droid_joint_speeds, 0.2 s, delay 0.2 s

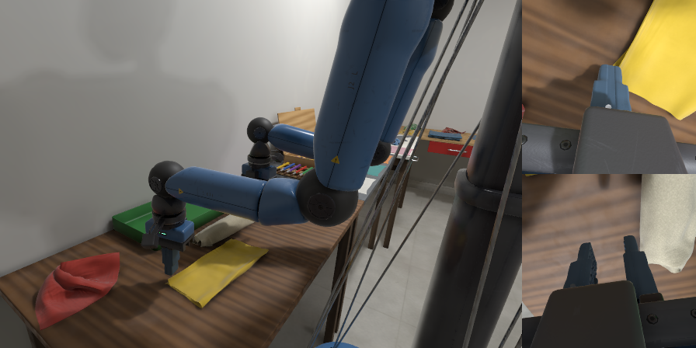R joints -31 5 98 0 -104 -59, 408 -19 103, -1 0 -100, 100 0 -1, 30. L joints 11 1 91 1 -89 -84, 449 280 37, 6 -1 -100, -96 -28 -5, 0. Torso joints 765. Base. Camera -2 626 456, 50 -80 -32, -84 -54 4

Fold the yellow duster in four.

[0.24, -0.14, 0.17, 0.00, -0.03, -0.24, 0.68, -0.13, -0.02, 0.14, 0.00, -0.15, 0.65, 0.84, 0.000, 0.000, 0.000, 0.00]
